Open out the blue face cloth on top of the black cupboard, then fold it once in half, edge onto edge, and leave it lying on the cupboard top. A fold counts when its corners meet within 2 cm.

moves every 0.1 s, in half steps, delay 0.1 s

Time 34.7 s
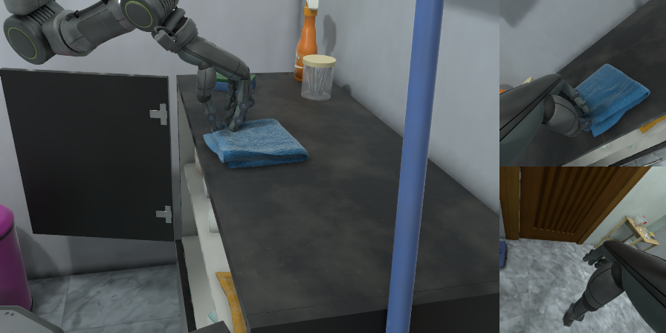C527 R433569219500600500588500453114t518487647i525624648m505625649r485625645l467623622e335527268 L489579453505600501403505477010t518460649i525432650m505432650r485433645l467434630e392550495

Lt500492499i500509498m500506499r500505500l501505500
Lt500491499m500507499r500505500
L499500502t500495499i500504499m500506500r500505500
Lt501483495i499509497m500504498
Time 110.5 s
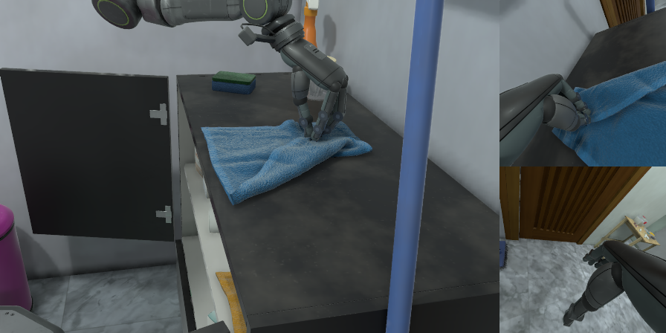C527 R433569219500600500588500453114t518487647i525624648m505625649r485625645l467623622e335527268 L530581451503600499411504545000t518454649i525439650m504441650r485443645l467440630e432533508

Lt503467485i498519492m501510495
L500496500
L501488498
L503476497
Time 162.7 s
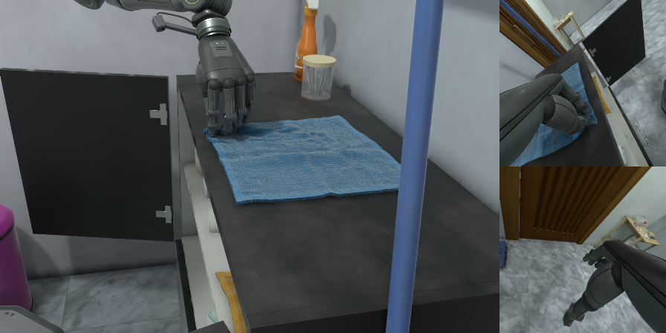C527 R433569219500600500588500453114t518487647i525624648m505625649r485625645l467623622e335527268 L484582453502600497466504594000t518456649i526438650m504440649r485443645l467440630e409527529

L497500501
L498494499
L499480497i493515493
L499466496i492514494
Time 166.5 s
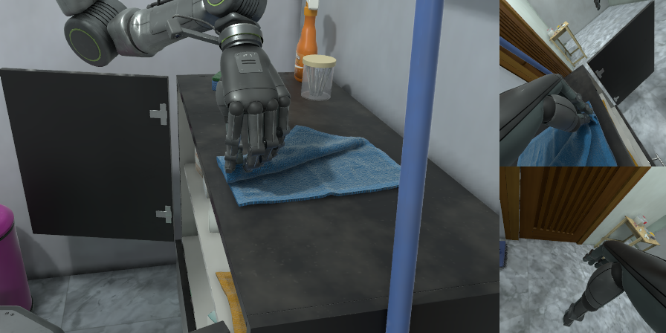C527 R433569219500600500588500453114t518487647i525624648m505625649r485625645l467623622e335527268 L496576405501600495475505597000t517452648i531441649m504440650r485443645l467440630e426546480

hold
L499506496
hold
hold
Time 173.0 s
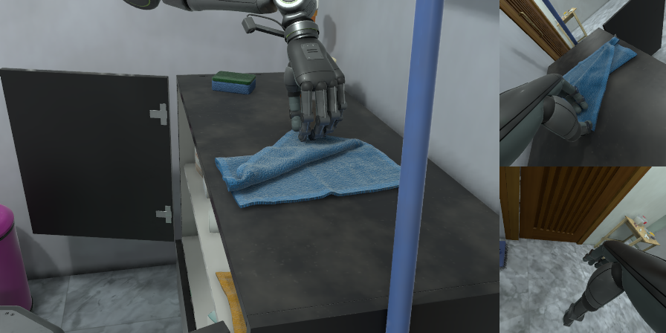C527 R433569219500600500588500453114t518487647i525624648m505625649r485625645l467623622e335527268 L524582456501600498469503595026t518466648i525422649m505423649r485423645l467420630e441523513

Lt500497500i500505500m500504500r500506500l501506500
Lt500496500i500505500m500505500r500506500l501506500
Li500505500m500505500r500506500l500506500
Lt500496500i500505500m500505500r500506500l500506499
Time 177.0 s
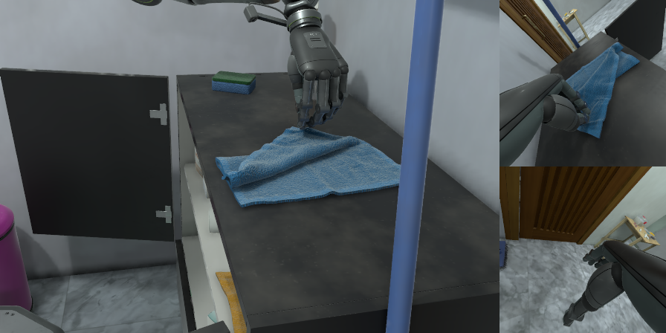C527 R433569219500600500588500453114t518487647i525624648m505625649r485625645l467623622e334527268 L525577455501600497469503595000t517450648i526438649m505440649r485439645l467436630e442522514

hold
Lt501500500i500499500m500498500r500496500l500497501
Lt501511500i500490501m500494499r501492500l498489501
Lt501517500i501483501m500481501r501486500l500483500
Lt500520500i500482500m500485500r500482500l500484499
Lt500513500m500487500r500487500l501490499
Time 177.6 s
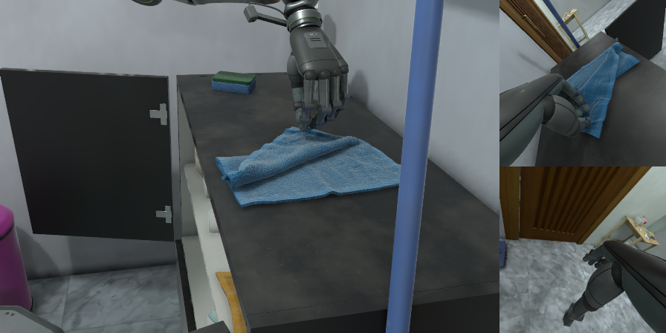C527 R433569219500600500588500453114t518487647i525624648m505625649r485625645l467623622e334527268 L525577455501600497469503595018t518462648i526425650m505427649r485428645l466423630e442522514

Li499495499m500493500r500492500l501494500
hold
hold
hold
hold
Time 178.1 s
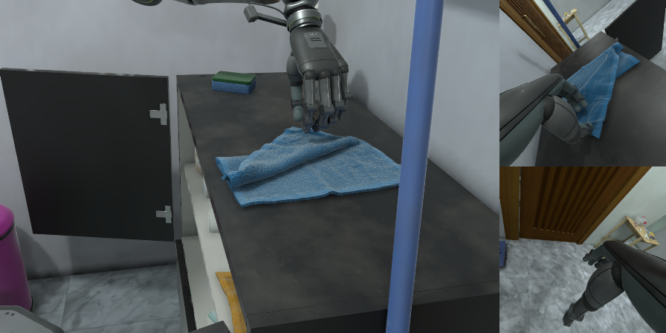C527 R433569219500600500588500453114t518487647i525624648m505625649r485625645l467623622e334527268 L525577455501600497469503595036t517471648i525418649m505418649r485417645l467414630e442522514

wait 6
L497502503
L496510505502500501500
L495516507
L495520507
L496520505
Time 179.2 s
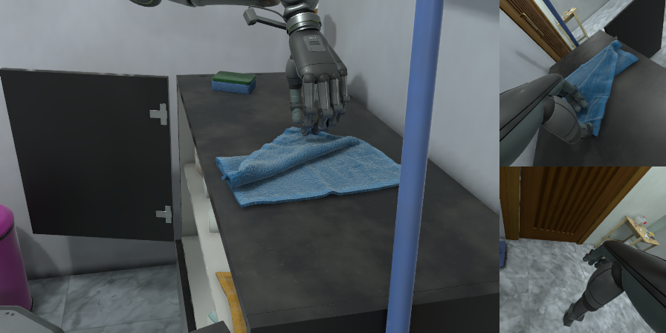C527 R433569219500600500588500453114t518487647i525624648m505625649r485625645l467623622e334527268 L525579456501600498469502595036t517472648i525418649m505417649r485417645l467414630e442522514

L497520503
L500514500
L500506500
hold
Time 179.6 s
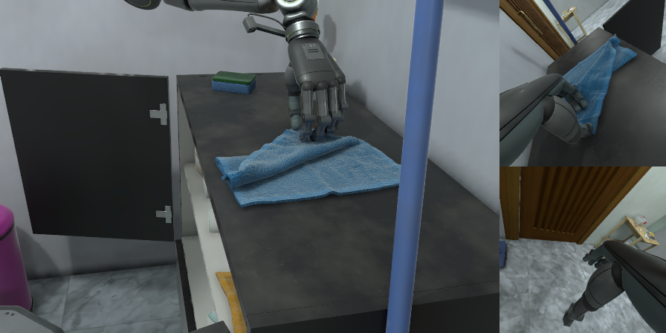C527 R433569219500600500588500453114t518487647i525624648m505625649r485625645l467623622e334527268 L525582456501600498469502595036t518472648i525418649m505417649r485417645l467414630e441523513

L497502501
hold
hold
Li500499500
Lt501499501
hold
hold
L497502501499500502500m501500500
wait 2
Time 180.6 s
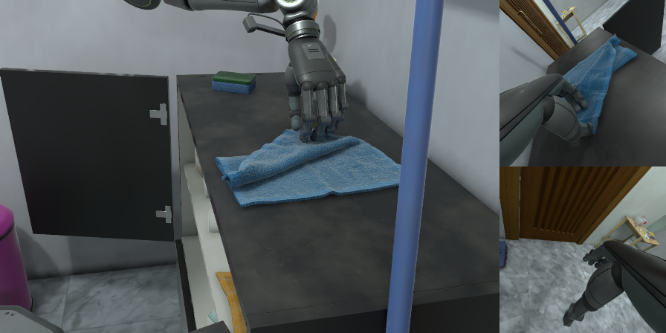C527 R433569219500600500588500453114t518487647i525624648m505625649r485625645l467623622e335527268 L525582456501600498469502595036t518471649i525417649m505417649r485417645l467414630e442523513

L497504501502500501500
L498504499504500501500i499500501
L498504499t501500499m499500500
hold
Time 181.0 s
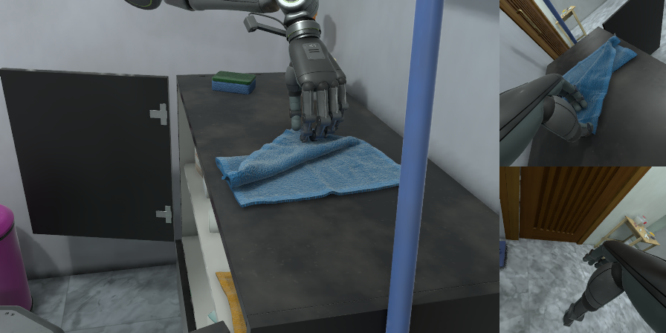C527 R433569219500600500588500453114t518487647i525624648m505625649r485625645l467623622e335527268 L525582456500600499469500595036t518471649i525417649m505417649r485417645l467414630e442523512

Lm499499500
Li500499500
Li501499500
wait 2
Lt499498501i500504500m500503501r500504500l500503500
Lt499496501i500506500m500504501r500506500l500505500
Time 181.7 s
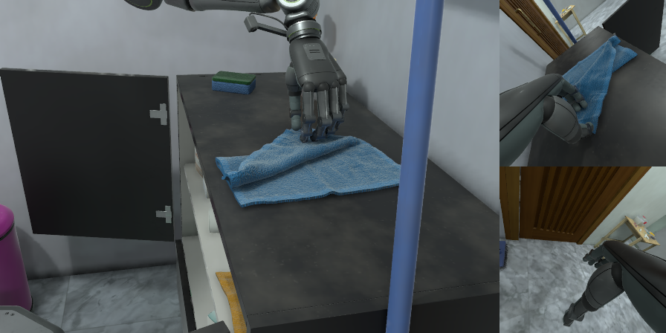C527 R433569219500600500588500453114t518487647i525624648m505625649r485625645l467623622e335527268 L525582456500600500469500595036t519471648i525418649m504417649r485417645l467414630e442523512

Li500506500m500505500l500505500
Lt500494500i500506500m500506500r500506500l500505500
Lt500493500i500506500m500505500r500506500l500505500
Li500507499m500505500r500506500l500506500
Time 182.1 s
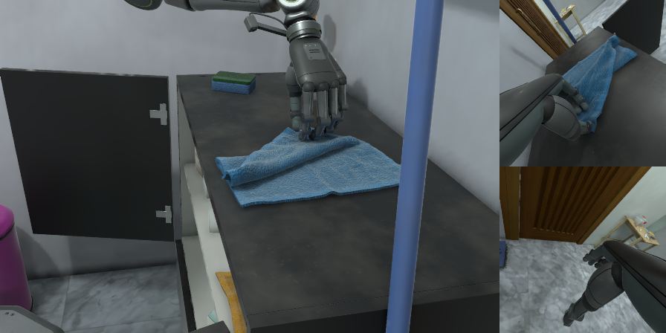C527 R433569219500600500588500453114t518487647i525624648m505625649r485625645l467623622e335527268 L525582456500600500469500595024t518466649i525425650m504424649r485425645l467421630e442523512

Lt500494500i500507500m500505500r500506500l500506500
Lt500493499i500506500m500505500r500506500l500506500
Lt500493499i500506500m500505500r500506500l500506500
Lt500494499i500507499m500505500r500506500l500506500
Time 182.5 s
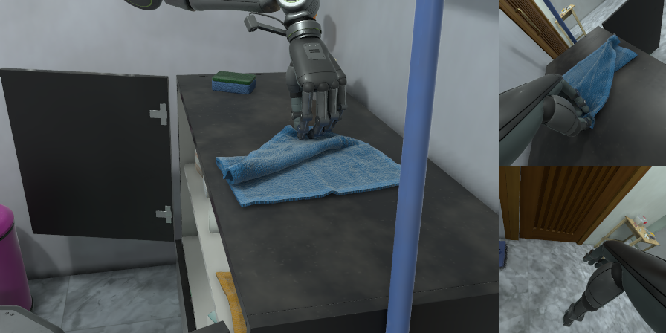C527 R433569219500600500588500453114t518487647i525624648m505625649r485625645l467623622e335527268 L525582456500600500469500595011t518460649i525432650m504430649r485431645l467428630e442523512

Lt500495500i500507500m500505500r500506500l500506500
Lt500495500i500507499m500505500r500506500l500506500
Lt500494500i500507499m500505500r500506499l500506500
Lt500498499i500503499m500506500l501505500
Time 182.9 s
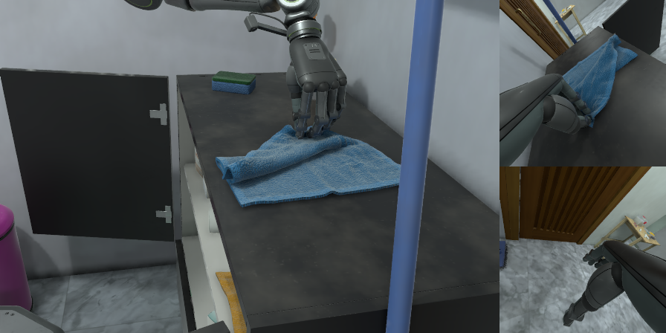C527 R433569219500600500588500453114t518487647i525624648m505625649r485625645l467623622e335527268 L525582456500600500469500595003t518457649i526437650m504435650r485440645l467436630e442523512

Lm501507499
Lt501487497i499507498m501504498
Lt502474492i498512496m501505497
Lt504464486i498517493m501507495
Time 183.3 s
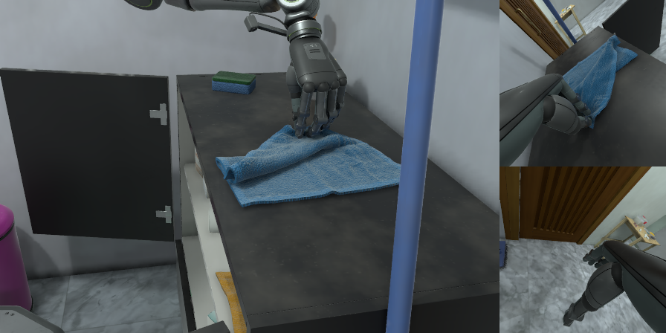C527 R433569219500600500588500453114t518487647i525624648m505625649r485625645l467623622e335527268 L525582456500600500469500595002t518459649i525440650m505439650r485443644l468440630e442523512

L497502501t504462484i498519492m501509495
L500494500i498519492
L501482498m500510495
L502468494
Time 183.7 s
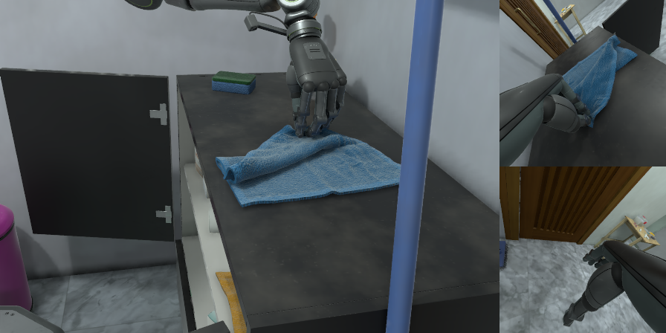C527 R433569219500600500588500453114t518487647i525624648m505625649r485625645l467623622e335527268 L525581456499600500469500595000t516456649i522439649m505437650r485443644l468440630e442523512

L502464494
L501474496
hold
hold
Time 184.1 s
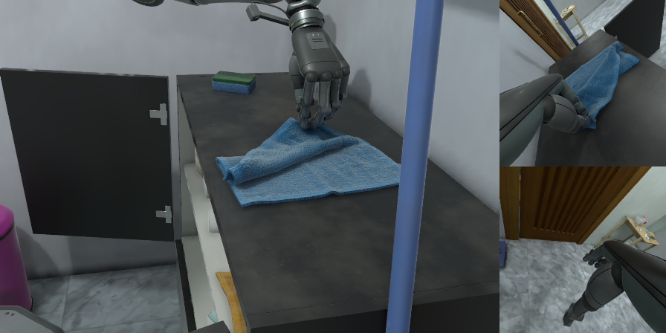C527 R433569219500600500588500453114t518487647i525624648m505625649r485625645l467623622e334527268 L525577455499600500469500595000t515456649i520439649m504437650r485443644l468440630e444522513

hold
L508486488500494500500
L519474475498486499500
L538460454499474497500
L551458440499466497500
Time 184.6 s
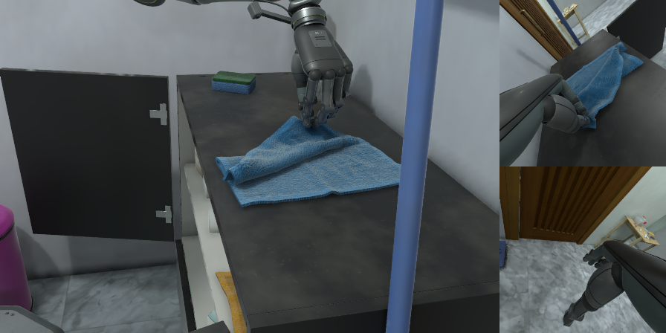C527 R433569219500600500588500453114t518487647i525624648m505625649r485625645l467623622e334527268 L527575454499600500466500594000t515456649i520439649m504437650r485443644l468440630e445521512

L561468428499458497500
L565484425499456497500
L565502423497454497500
L565510423497456497500
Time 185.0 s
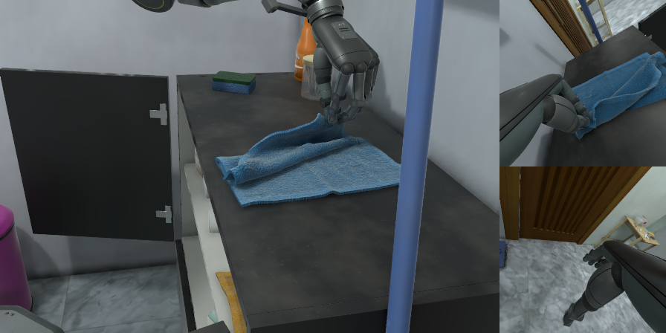C527 R433569219500600500588500453114t518487647i525624648m505625649r485625645l467623622e335527268 L537570442500600499445501584000t514456649i520440649m504437650r485443644l468440630e450523503

L565512425499456496500
L559512430499460496500
L548508443499466496500
L534508459499474497500
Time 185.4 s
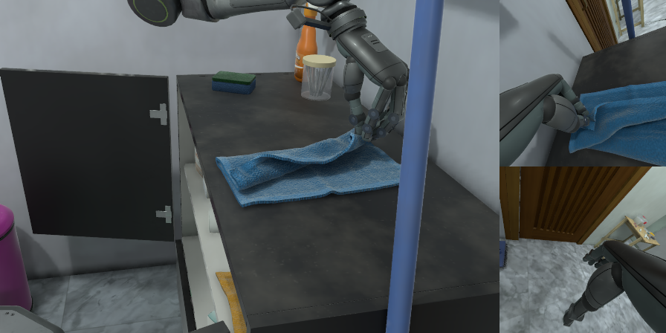C527 R433569219500600500588500453114t518487647i525624648m505625649r485625645l467623622e334527268 L547572431501600498427502569000t514456649i520440649m504437650r485443644l468440630e455527487

L521504478
L507502492
hold
L497498501
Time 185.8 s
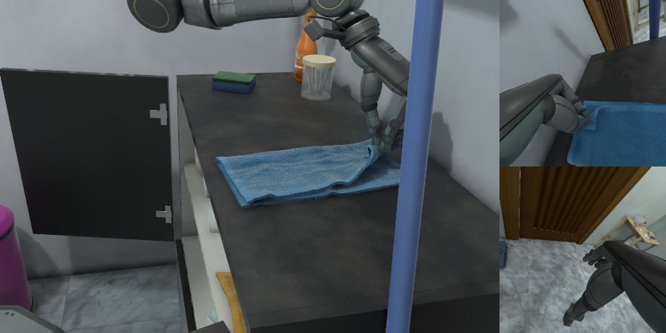C527 R433569219500600500588500453114t518487647i525624648m505625649r485625645l467623622e334527268 L554573423503600498418503558000t514456649i520440649m504437650r485443644l468440630e457528479

hold
L500500500501500498500
L504512499498502495500
L511524498494502492500
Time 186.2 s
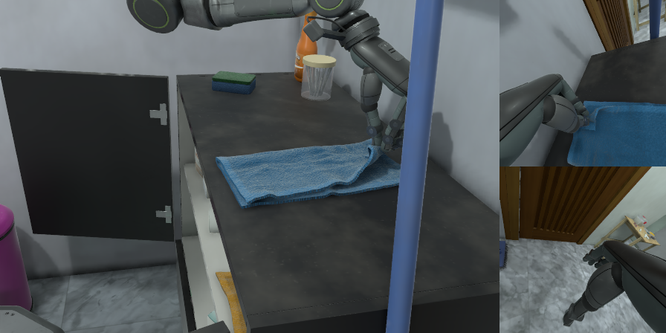C527 R433569219500600500588500453114t518487647i525624648m505625649r485625645l467623622e334527268 L554573423503600498418504558000t514456649i520440649m504437650r485443644l468440630e457528479

L514530496493504489500
L517530495493504489500
hold
L504508499
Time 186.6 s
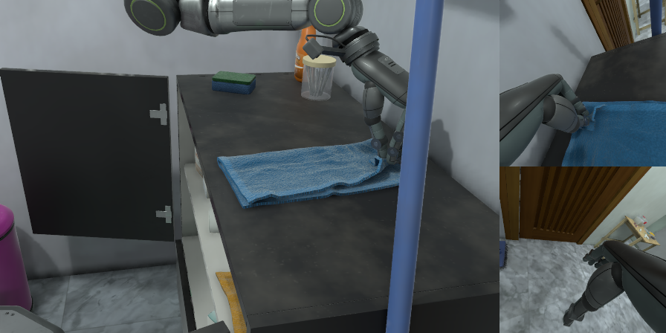C527 R433569219500600500588500453114t518487647i525624648m505625649r485625645l467623622e334527268 L557579422509599494420510559000t514456649i520440649m504437650r485443644l468440630e456529478

L500500500499500497500
hold
hold
hold
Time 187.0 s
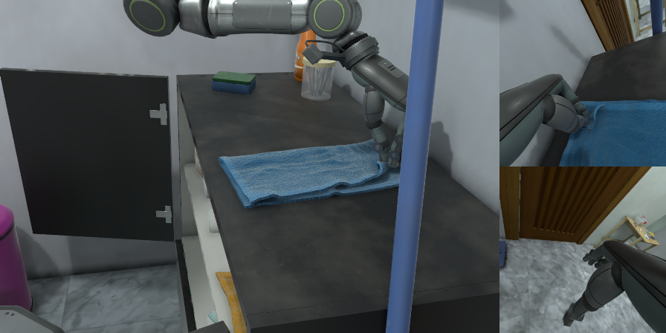C527 R433569219500600500588500453114t518487647i525624648m505625649r485625645l467623622e334527268 L557579422510599493421512560000t514456649i520440649m504437650r485443644l468440630e455529478

Lt507464485
Lt506473489i503512495m501506496r500496501l499496500
Lt505491496i503500499m501497498r500489501l498489501
Lt504504499i503491500m500492499r500491499l500490500
Lt503508500i502491499m500492499r500488500l500488500
Lt502509500i502489499m500493500r500492500l501494499
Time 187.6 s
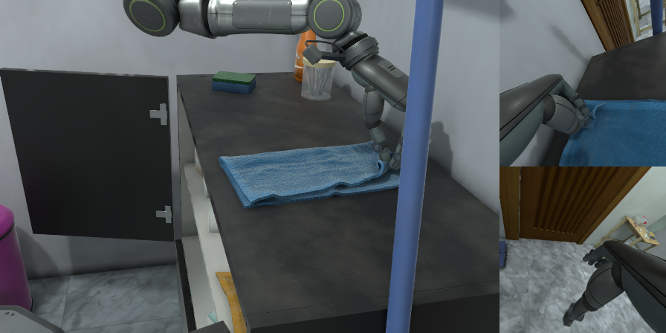C527 R433569219500600500588500453114t518487647i525624648m505625649r485625645l467623622e334527268 L557579422510599493421512560003t516455647i523435650m505432649r485434645l466431631e455529478

Lt501507500i501494500m500498500l500495499
Li500498500
L500498500l500499500
L512498491i500501500
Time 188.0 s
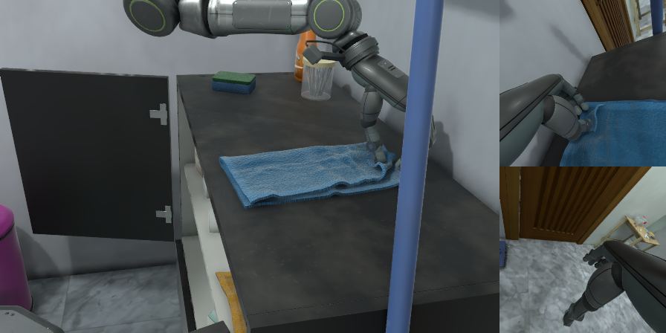C527 R433569219500600500588500453114t518487647i525624648m505625649r485625645l467623622e334527268 L557579422510599493421512560019t518463648i525426649m505426649r485427645l467425630e455529478

L524496481t500505500i500497500m500496500r500496500l500496500
L528480476t500508500i500494500m500493500r500493500l500493500
L519460481t500507500
L494432498500498500500
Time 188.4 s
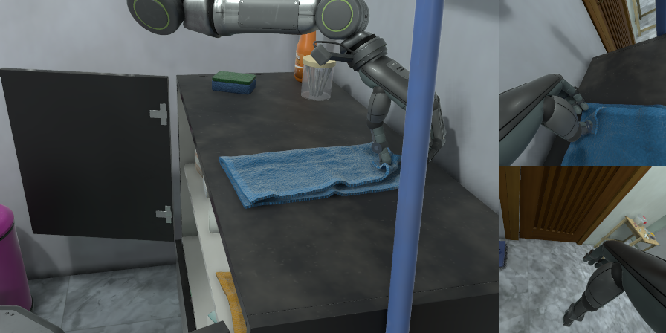C527 R433569219500600500588500453114t518487647i525624648m505625649r485625645l467623622e334527268 L561579419510599493420512559027t518468648i525423649m505423649r485423645l467420630e458527474

L468416518t500498500
L435424545499494502500
L413444567499490502500t500497500
L399464581501486504500
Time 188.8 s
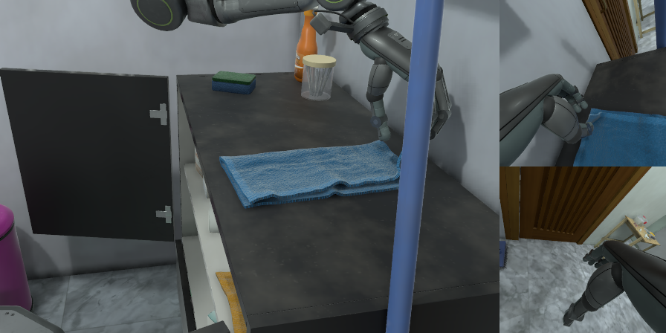C527 R433569219500600500588500453114t518487647i525624648m505625649r485625645l467623622e334527268 L557566421510599493420512558032t518470648i525420649m505420649r485419645l467417630e457527481

L399472587499484502500
L404476587499484502500
L409478584499486502500
L423482568499488502500
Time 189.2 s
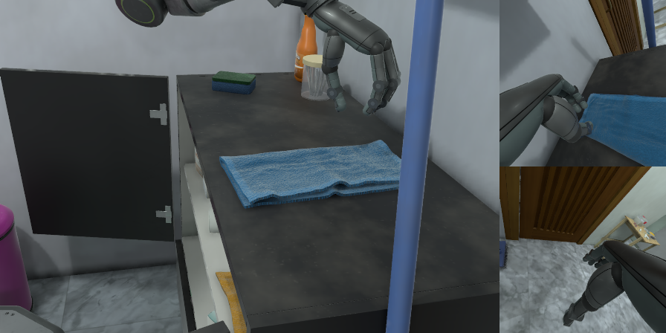C527 R433569219500600500588500453114t518487647i525624648m505625649r485625645l467623622e334527268 L542561434510599494415512552031t518469648i525420649m505420649r485419645l467417630e445529500

L442486550
L467492528501496503500
hold
hold
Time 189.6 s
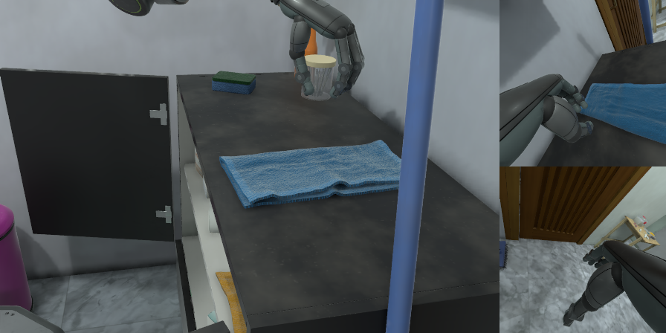C527 R433569219500600500588500453114t518487647i525624648m505625649r485625645l467623622e335527268 L529558445510599495412512546031t518469648i525420649m505420649r485419645l467417630e437526513

hold
hold
L480492503500498500500t499503500i500497500m500497500r500497500l500497500
L458484504498494499500t499506500i500493500m500494500r500494500l500494500
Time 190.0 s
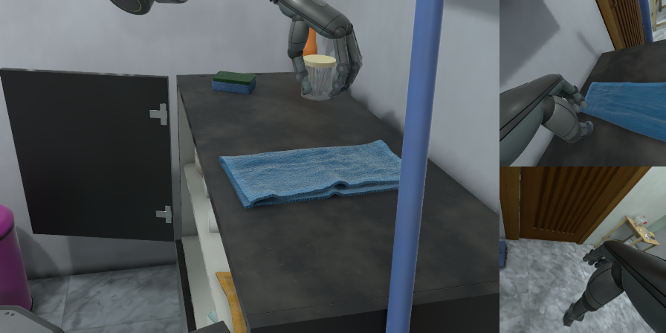C527 R433569219500600500588500453114t518487647i525624648m505625649r485625645l467623622e335527268 L529558445509599495412511545031t518469648i525420649m505420649r485419645l467417630e437526514

L427474504499490497500t500509500i500491500m500491500r500491500l500491500
L405468505499488497500t500510500i500490500m500490500r500490500l500490500
L386464504499486497500t500509500i500492500m500491500r500491500l501492500
L380462504499486497500l500495500
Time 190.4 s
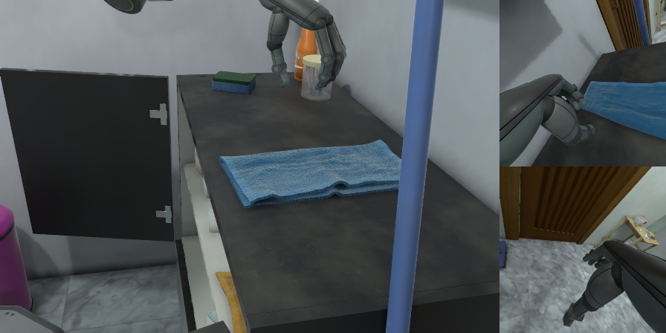C527 R433569219500600500588500453114t518487647i525624648m505625649r485625645l467623622e334527268 L519554446511599495410512541049t518478648i525411649m505411649r485410645l467408630e430527518

L382462505499484497500
L388464505500486500500i500499500l500499500
L409470504500488500500
L434478502499492502500
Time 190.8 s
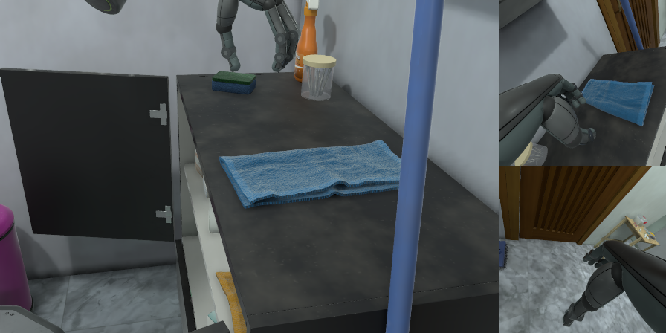C527 R433569219500600500588500453114t518487647i525624648m505625649r485625645l467623622e335527268 L499548447514599495406514532060t518483648i525406649m505405649r485405645l467403630e419529523

L461488501
hold
hold
L499498502500500500500
